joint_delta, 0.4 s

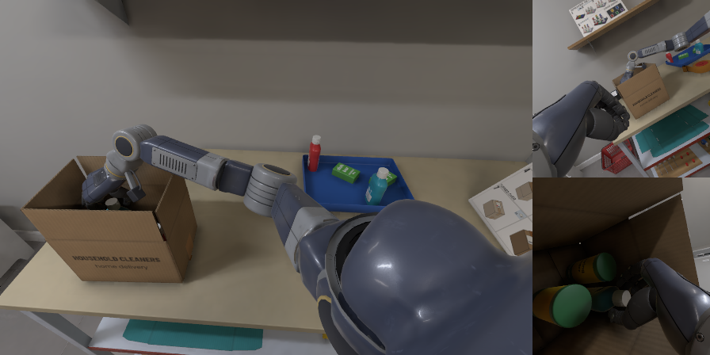R joints 20 73 -63 52 75 -61 -55, 694 -95 144, 32 -11 -94, 33 94 0, 42, tips 14 18 124, 21 75 125, 4 76 126, -13 76 122, -27 78 109. L joints 84 76 -51 84 132 -95 -41, 397 343 352, 9 -50 -86, -51 72 -47, 0, tips 15 -41 123, 21 -51 125, 5 -50 125, -13 -51 122, -28 -53 109. Torso joints 611. Base. Head -45 41. Camera 94 -59 631, 53 -54 -65, -71 -70 0

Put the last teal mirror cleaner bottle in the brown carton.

R508587516523529423551501t500500500i500500500m500500500r500500500l500500500 L500501501500501500501500t500498500i500503499m500501500r500500500l500500500 T499 B500500500 E500500
